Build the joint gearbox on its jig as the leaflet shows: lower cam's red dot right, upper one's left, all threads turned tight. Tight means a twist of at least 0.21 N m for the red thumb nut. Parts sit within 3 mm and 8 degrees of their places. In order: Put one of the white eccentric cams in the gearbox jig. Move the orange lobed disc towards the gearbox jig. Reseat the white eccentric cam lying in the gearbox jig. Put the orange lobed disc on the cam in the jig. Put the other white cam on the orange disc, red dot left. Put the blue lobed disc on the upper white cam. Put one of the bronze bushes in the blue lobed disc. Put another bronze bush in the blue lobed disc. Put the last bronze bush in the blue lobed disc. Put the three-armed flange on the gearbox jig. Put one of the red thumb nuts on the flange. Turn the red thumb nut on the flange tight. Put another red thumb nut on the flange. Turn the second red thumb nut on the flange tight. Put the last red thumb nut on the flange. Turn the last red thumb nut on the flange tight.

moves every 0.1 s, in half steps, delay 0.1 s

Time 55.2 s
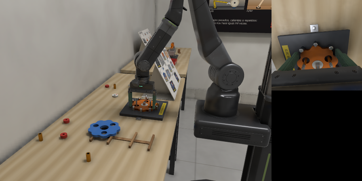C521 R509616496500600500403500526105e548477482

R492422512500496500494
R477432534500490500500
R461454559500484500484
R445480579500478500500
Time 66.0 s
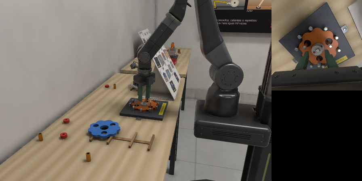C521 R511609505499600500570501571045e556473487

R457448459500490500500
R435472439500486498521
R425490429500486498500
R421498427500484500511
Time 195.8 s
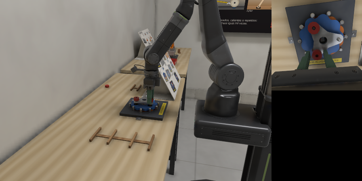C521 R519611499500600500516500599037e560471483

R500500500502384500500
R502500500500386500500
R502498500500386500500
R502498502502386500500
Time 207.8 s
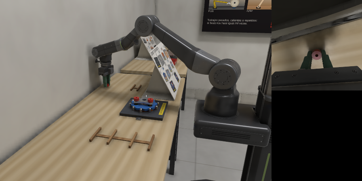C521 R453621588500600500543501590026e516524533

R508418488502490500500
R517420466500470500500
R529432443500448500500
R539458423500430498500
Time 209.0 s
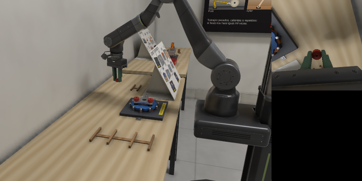C521 R476601544500600500416500554026e537487507

R550498409498412498500
R557498417500412498500
R569498429500414500500
R587498447500416500500
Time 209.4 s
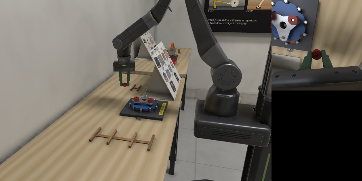C521 R488601525500600500400500490026e546479497

R599500460500418498500
R602504470500422498500
R592512476498430498500
R560524485498454500500
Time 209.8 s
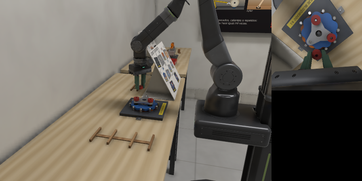C521 R509602517500600501424501435026e560472491

R526532494500480500500
R506522498
hold
R502500500500500500500
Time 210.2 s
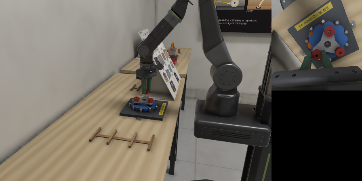C521 R514607516501600500435501424026e560472491

hold
hold
R500498500
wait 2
R500500500
R500500502
hold
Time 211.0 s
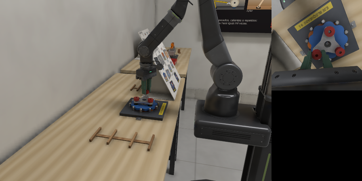C521 R514607516501600500435501424026e560472491

hold
hold
R502502500
R502506498
R502510498
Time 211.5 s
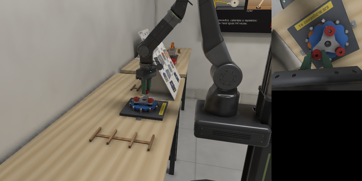C521 R514607516501600500435501424026e560472491

R502510500
R502510500
R502508500
R500506500
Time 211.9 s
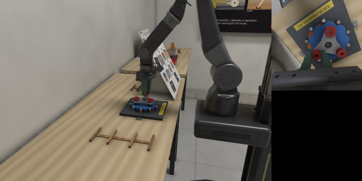C521 R514610516501600500435501424026e557473492

R502502500
hold
hold
R502502500500548500500
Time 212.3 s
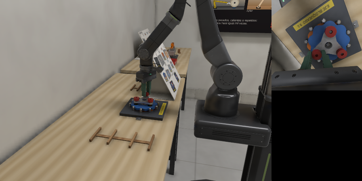C521 R514610516501600500435500424026e557473492

R502502500500596500500
R502502500500612500500
R502502500502614500500
R502502500502616500500
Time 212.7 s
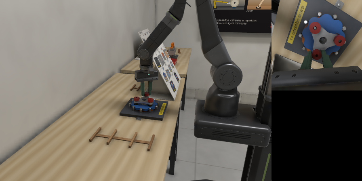C521 R514610516501600500402501481026e557473492

R502502500500616502500
R502502500500616502500
R502502500502616500500
R502502500502616500500
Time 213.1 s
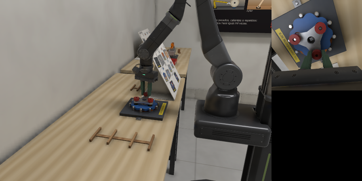C521 R514610516501600500422500563026e557473492

R502502500500616502500
R502502500500616502500
R502502500502614500500
R502502500502614500500
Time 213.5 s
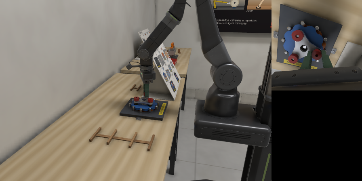C521 R514610516501600500498500600026e557473492

R502502500502616502500
R502502500502616502500
R502502500500616500500
R502502500500616500500
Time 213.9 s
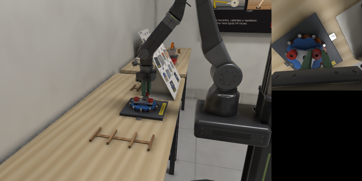C521 R514610516500600500575500566026e557473492

R502502500502616500500
R502502500500616500500
R502502500500616502500
R502502500502616500500
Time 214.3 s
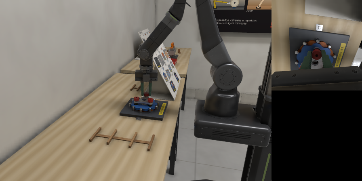C521 R514610516501600500599499485026e557473492

R502502500502614500500
R502502500502614502500
R502502500500608502511
R502502500500568500500
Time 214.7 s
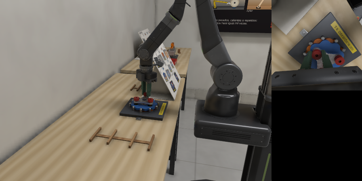C521 R514610516501600500553500415026e557473492

R502502500502524500500
hold
R500500498500494502500
R502500500500452500500
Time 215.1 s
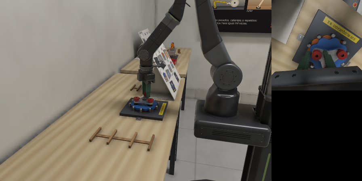C521 R514611516501600500536500407037e556473492

R502498500500408500500
R502498500500390500500
R502498500500386500500
R502500500500386498500
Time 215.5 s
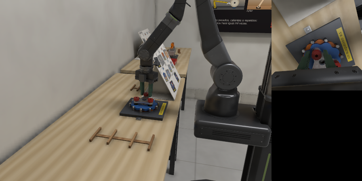C521 R514611516500600501586500450037e556473492

R500500500500386498500
R500500500500386500500
R502498500500386500500
R502498500500384500500
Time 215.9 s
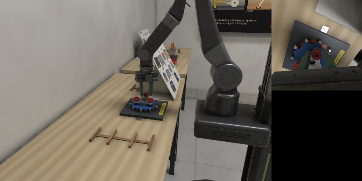C521 R514611516500600501594500534037e556473492

R502500500500384498500
R502500500500386498500
R500500498500386500500
R500498500500386500500
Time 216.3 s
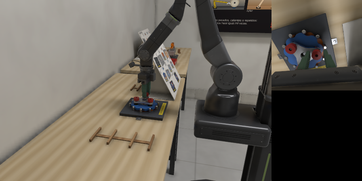C521 R514611516500600501534499594037e556473492

R502498500500386498500
R502500500500386498500
R502500500500386500500
R502498500500386500500
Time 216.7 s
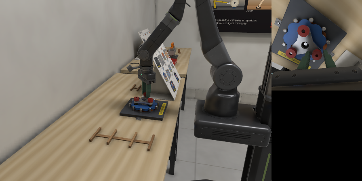C521 R514611516501600500450500587037e556473492

R502498500500386500500
R500500498500386500500
R500500500500386500500
R502500500500384500500
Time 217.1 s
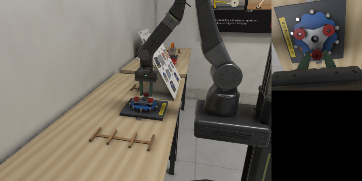C521 R514611516500600500402500518037e556473492

R502498500500384498500
R502498500500386498500
R502500500500394500482
R502500500500434502500
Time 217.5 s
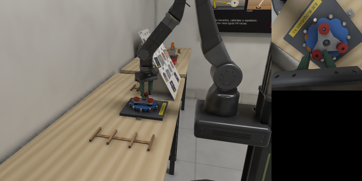C521 R514611516501600500423501436037e556473492

R500498500500478500500
hold
R502498500500500500500
hold
hold
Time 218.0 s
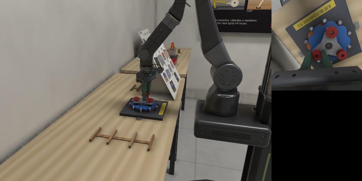C521 R514611516501600500437501422027e556473492

R502498500500500500490
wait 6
R502498500500550500500
R502498500500598500500
R502498500500612502500
R502498500500614502500
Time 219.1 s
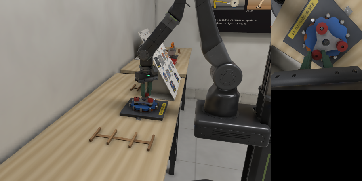C521 R514611516501600500408501460027e556473492

R502498500500614500500
R502498500500614502500
R502498500502616502500
R502498500502616500500
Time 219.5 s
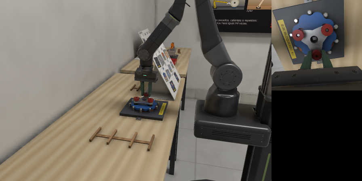C521 R514611516500600500410500544027e556473492

R502498500500614502500
R502498500500614502500
R502498500502614500500
R502498500502614500500
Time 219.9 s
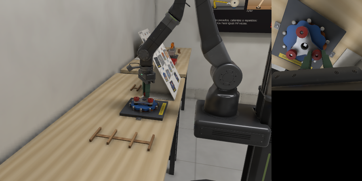C521 R514611516500600500476500597026e556473492

R502498500502614500500
R502498500502616500500
R502498500502616500500
R502498500502614500500
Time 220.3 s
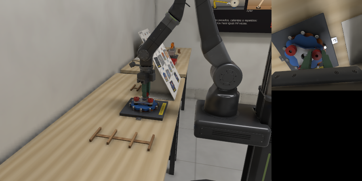C521 R514611516501600500560500580026e556473492

R502498500502614500500
R502498500502614500500
R502500498502614500500
R502500498502614500500
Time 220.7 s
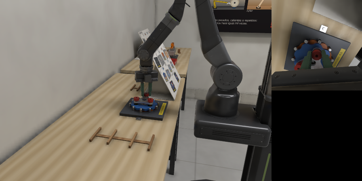C521 R514611516501600500600499507027e556473492

R502500498500616500500
R502500498500616502500
R502498498502614502500
R502498500500606500511
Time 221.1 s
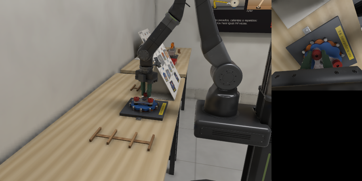C521 R514611516501600500569500428026e556473492

R502498500500566500500
R502498500502524502500
hold
R502500500500492500500
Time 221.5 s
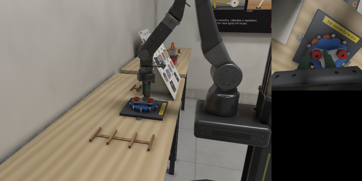C521 R514611516500600500534500406038e556473492

R502500500500450500500
R500500500500408500500
R500498498500390498500
R502498498500386498500
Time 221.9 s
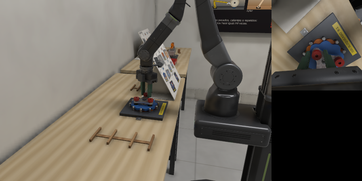C521 R514611516500600500573500432038e556473492

R502500500500384500500
R502500502500386500500
R502498500500386500500
R502498500500386498500
